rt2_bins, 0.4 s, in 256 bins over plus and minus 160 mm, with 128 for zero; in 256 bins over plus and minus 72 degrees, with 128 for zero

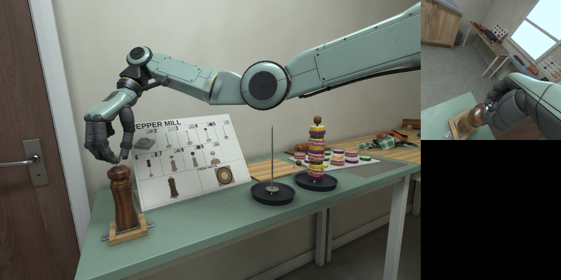R 813 134 209, 0 0 -100, 23 97 0, 14, tips 19 40 148, 31 73 150, 7 73 149, -13 52 67. Base. Camera 404 488 325, 40 -90 -19, -92 -39 -6

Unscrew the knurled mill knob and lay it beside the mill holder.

0 128 128 130 128 128 128 255 128 128 128 128 128 128 128 128 128 128 128 128 128 128 128
